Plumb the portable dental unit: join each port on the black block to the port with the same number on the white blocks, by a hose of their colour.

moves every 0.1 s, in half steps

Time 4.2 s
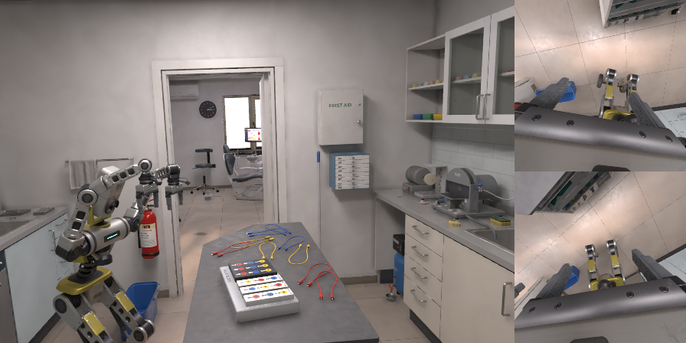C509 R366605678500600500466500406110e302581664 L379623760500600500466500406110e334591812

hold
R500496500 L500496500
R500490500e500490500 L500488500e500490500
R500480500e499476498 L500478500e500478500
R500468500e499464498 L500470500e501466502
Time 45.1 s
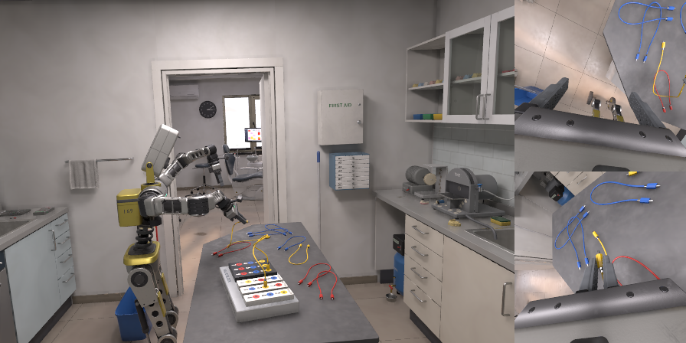C509 R478634719559571538509541409011e434590628 L442599796524597504525498403110e376566839

R439428456531532520500
R454424454532532522500e456476445
R468420452533532524500
R476418451531534525500
R484416448531534525500
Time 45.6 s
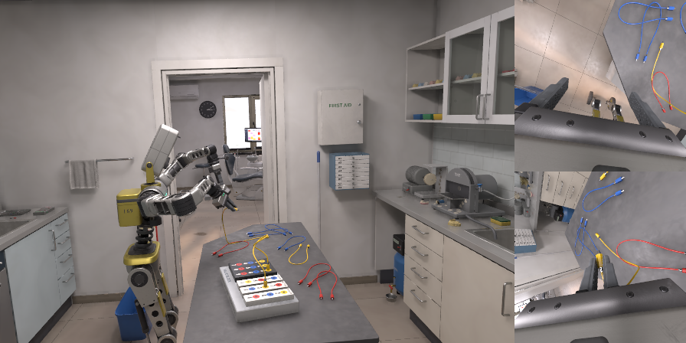C509 R467613705556571542472564429011e422585614 L442599796524597504525498403110e376566839

R493414450531534525500
R501414448531534525500
R506414448530532523500
R511414449528532524500
R516414448528532524500e480478492
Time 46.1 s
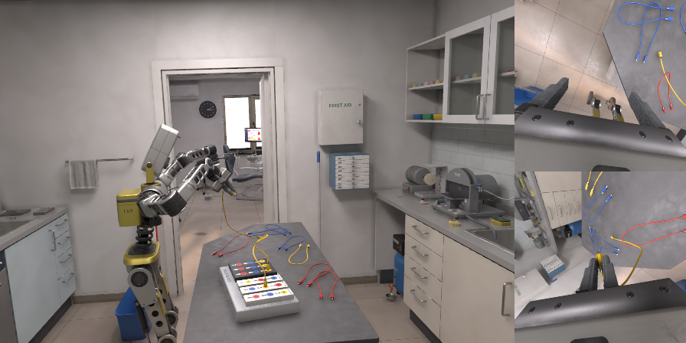C509 R468589691553572545438569463011e413582607 L442599796524597504525498403110e376566839

R517414447528532524500e485478496
R517414447528532524500
R517416447527532525500
R517414447527532525500
R517414450526532524500
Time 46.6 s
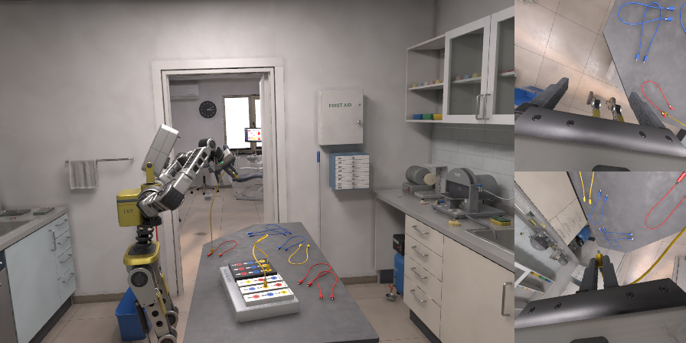C509 R473564676550571549417556503011e412575608 L442599796524597504525498403110e376566839

R517420450526532524500
R520450448523530523500
R524490443521526520500
R529546439517520515500
R532590437513516513500
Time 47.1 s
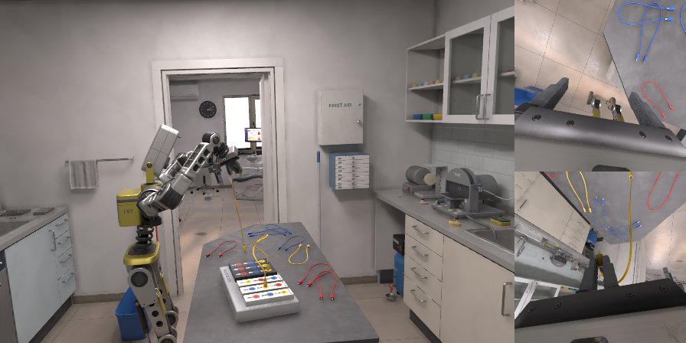C509 R479563661549571551413536533011e411575607 L442599796524597504525498403110e376566839

R533606434512516514500e460556459
R532606437512514514500e460546466
R531608438511514512500
R532608437511514512500
R534606436511514512500
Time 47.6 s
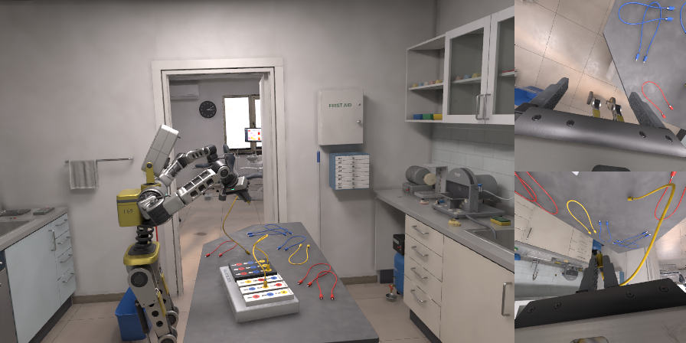C509 R488593643547571553415520548011e402588599 L442599796524597504525498403110e376566839

R532606437511514512500
R531608438511516512500
R531608438511516512500
R532608440511514512500
R529606447509512510500
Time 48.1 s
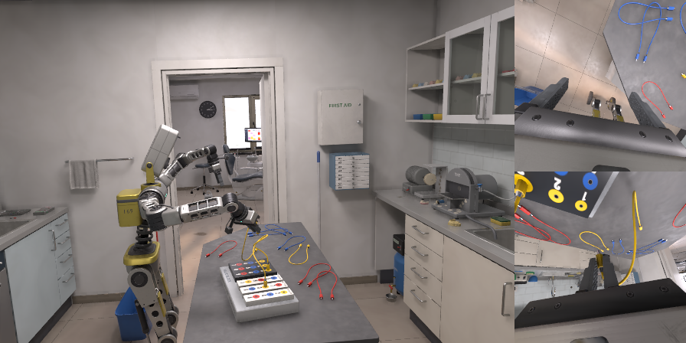C509 R497623626546571554421505561011e400594598 L442599796524597504525498403110e376566839

R521598459507510507500
R513584472503506505500
R505562487
R502544496501502502500
R502522499
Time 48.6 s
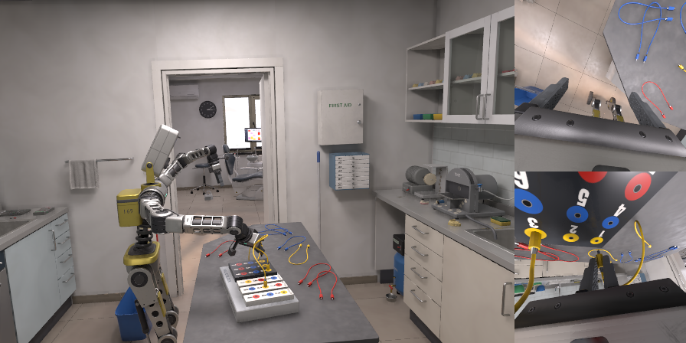C509 R499641621545571554423500564011e403598599 L442599796524597504525498403110e376566839

hold
hold
hold
hold
hold
R499498503
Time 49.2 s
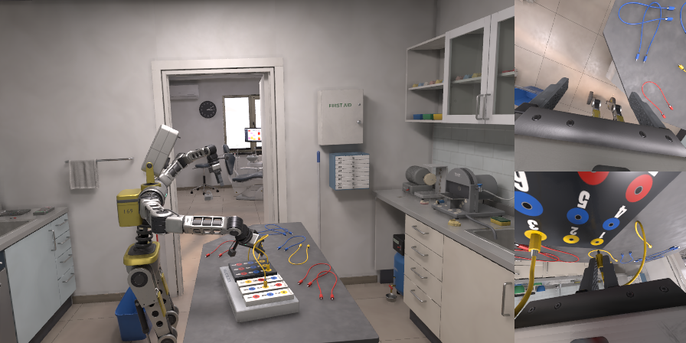C509 R500641621545571554424500564011e403598599 L442599796524597504525498403110e376566839

hold
R500500500
hold
hold
R500508500
R500516500e502496499
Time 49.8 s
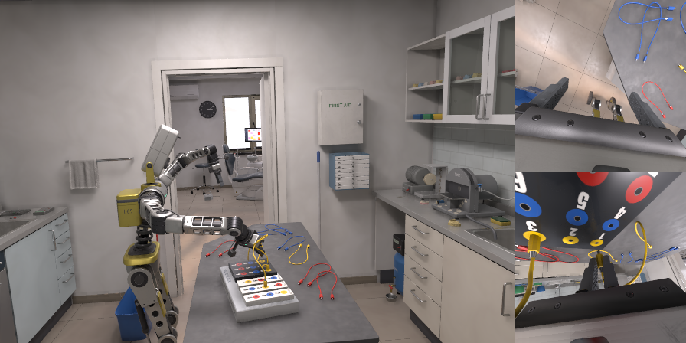C509 R500642621545571554424500564011e403598599 L442599796524597504525498403110e376566839

R500518500
R500514500
R500514500498500501500
R500512500
R497514499498500501500
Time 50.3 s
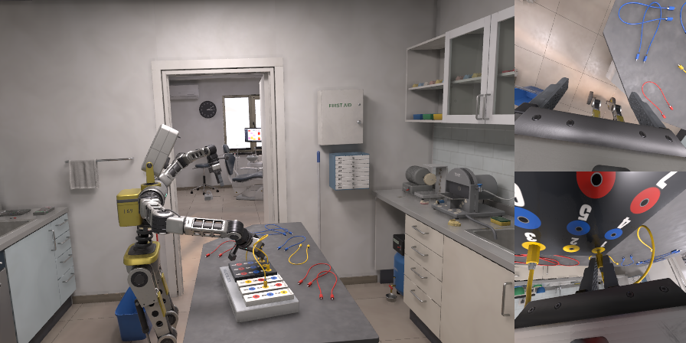C509 R500646621545571554424500565011e403598599 L442599796524597504525498403110e376566839

R497514499497500502500
hold
hold
hold
R497522499
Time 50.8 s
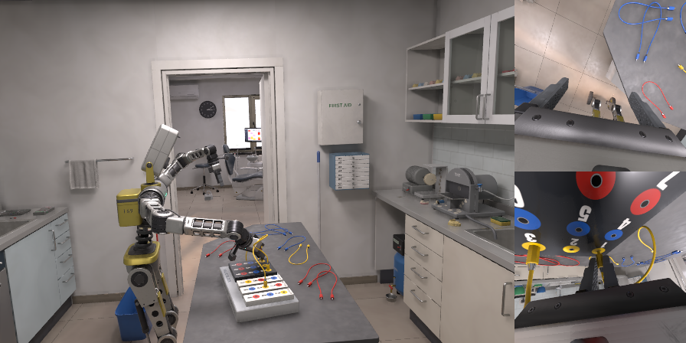C509 R500646621546571553424501565011e403598599 L442599796524597504525498403110e376566839

R499532498496500505500
R499538498
R498544497496498508500
R496550498499498506500
R495552496498498504500
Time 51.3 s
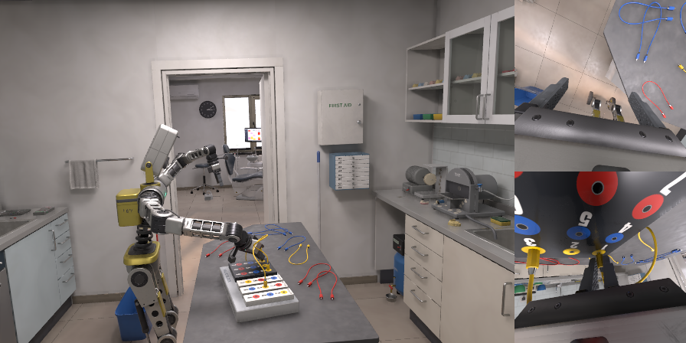C509 R500647621548569555424501565011e403599599 L441599796524597504525498403110e376566839

R497552499489498512500
R500552500480498521500
R499548498487500516500
R496544498497500507500
hold
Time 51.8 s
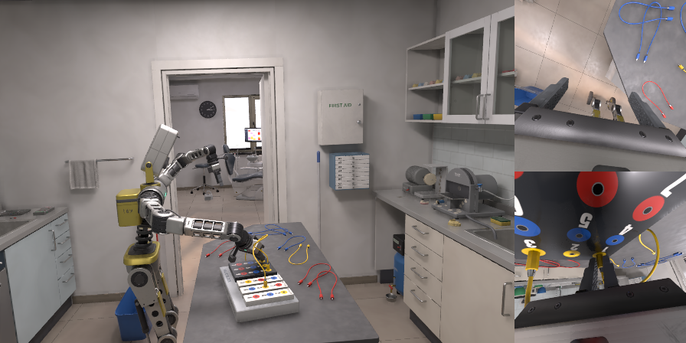C509 R500648621546571553424501565011e404599599 L441599796524597504525498403110e376566839

hold
R499530498497498507500
R500516500499498503500
R500504500501498502500
R501494502503498501500
